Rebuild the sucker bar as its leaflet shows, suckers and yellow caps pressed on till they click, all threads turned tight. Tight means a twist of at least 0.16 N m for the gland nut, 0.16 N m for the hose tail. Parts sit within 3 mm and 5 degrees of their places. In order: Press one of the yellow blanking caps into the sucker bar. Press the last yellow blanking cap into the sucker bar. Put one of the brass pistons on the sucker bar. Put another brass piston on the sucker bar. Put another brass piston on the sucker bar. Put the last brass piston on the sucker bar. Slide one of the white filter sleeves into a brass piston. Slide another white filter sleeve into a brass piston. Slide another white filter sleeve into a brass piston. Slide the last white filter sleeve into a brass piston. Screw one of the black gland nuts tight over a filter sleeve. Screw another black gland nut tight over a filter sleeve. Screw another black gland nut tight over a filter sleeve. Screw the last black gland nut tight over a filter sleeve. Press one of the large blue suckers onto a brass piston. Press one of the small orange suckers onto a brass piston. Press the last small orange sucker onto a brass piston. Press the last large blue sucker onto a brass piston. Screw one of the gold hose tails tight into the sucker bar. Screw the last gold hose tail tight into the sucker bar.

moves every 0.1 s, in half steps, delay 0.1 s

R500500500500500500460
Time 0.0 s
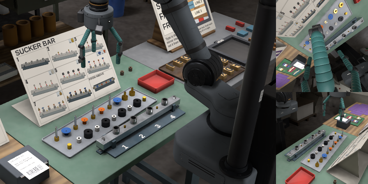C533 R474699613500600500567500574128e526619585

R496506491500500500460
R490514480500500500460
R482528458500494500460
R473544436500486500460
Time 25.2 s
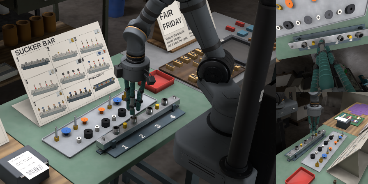C533 R506735594500600500516500599025e540615583

R409476475
R394494470
R392500469
R396500470
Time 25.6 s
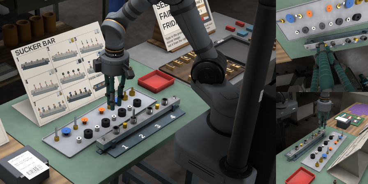C533 R489730590501600500516500599025e531617579

R396502470
R396506470
R396510470
R395514472
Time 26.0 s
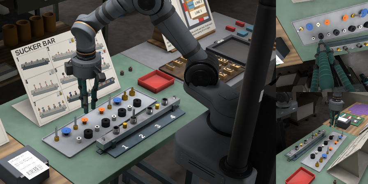C533 R464730583501600499516500599025e514624575

R399522473
R409538475
R424552480
R455550489
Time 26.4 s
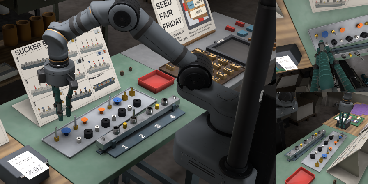C533 R443737578502600499516500599025e496636570

R482538497
R498520502
R502508500
hold
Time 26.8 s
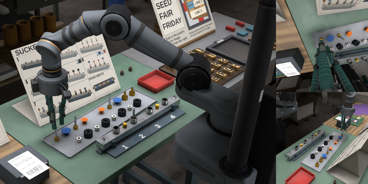C533 R439744577501600500516500599025e490643569

hold
hold
R500510500
R498524500
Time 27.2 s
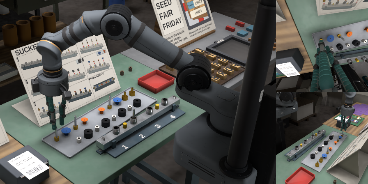C533 R439744577500600500516500599025e491643569

R498536500
R498542500
R500536500
R500522500
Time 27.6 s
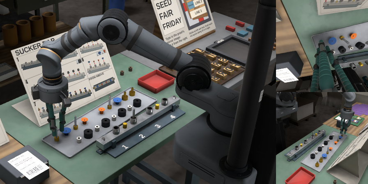C533 R439752577501600500516500599025e489647569

R502510500
hold
hold
R498500500500500500475
hold
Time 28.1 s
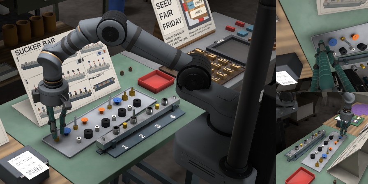C533 R439754577500600500516500599025e488648570

hold
R500500500
hold
hold
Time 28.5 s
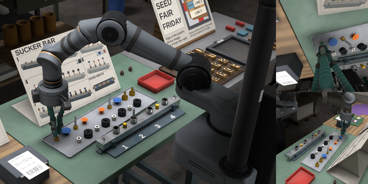C533 R439754577500600500516500599008e488649570

hold
hold
hold
hold
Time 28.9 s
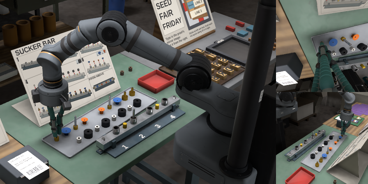C533 R439754577500600500516500599006e488649570

R502482500
R504460499
R518434499
R538418501500500500500
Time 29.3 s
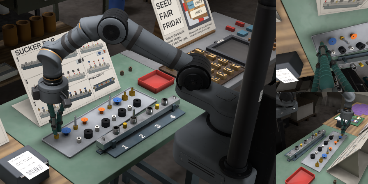C533 R439751577500600500516500599006e489646570

R562420504
R585436504
R601456505
R609472504
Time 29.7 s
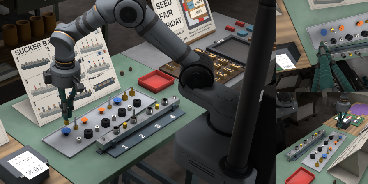C533 R449735577499600500516500599006e503630570

R613488505
R611498505
R609504506
R601508505
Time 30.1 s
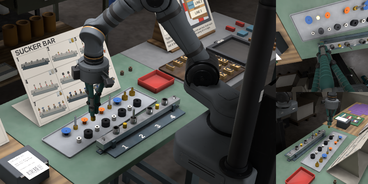C533 R475730578499600500516500599006e521619572

R577514502
R548516503
R520516502
R506514499
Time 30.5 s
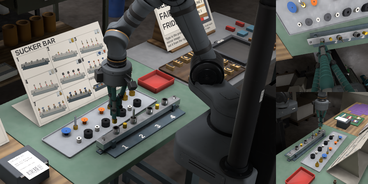C533 R491733578499600500516500599006e531615573

R500510500
R500508500
hold
R500502500
